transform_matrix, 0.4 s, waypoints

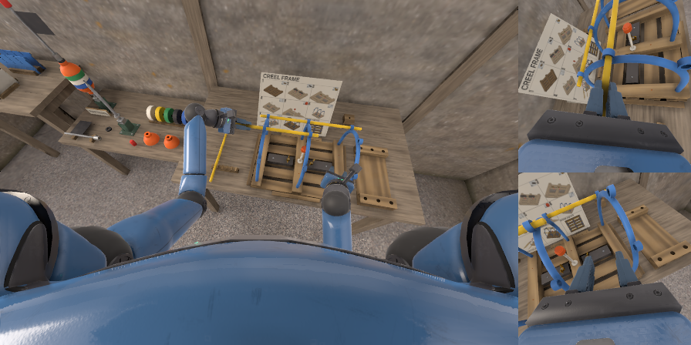R 409 -302 251, 72 -38 -57, -47 -88 0, 40. L 628 53 270, 27 -77 -58, -80 14 -58, 13. Base. Head 0 63. Camera 94 0 874, 45 0 -89, 0 -100 0
right matrix: 0.505 -0.469 0.724 0.409 -0.269 -0.883 -0.384 -0.302 0.820 -0.001 -0.572 0.251; gripper: 0.040
left matrix: -0.526 -0.805 0.275 0.628 -0.622 0.145 -0.769 0.053 0.579 -0.576 -0.577 0.270; gripper: 0.013
base: 0.000 0.000 0.000
head: 0.002 1.099

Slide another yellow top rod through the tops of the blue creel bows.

right matrix: 0.506 -0.468 0.725 0.408 -0.267 -0.884 -0.384 -0.302 0.820 0.001 -0.572 0.252
left matrix: -0.529 -0.804 0.271 0.624 -0.615 0.144 -0.775 0.036 0.584 -0.576 -0.571 0.270; gripper: 0.000
head: 0.000 1.100
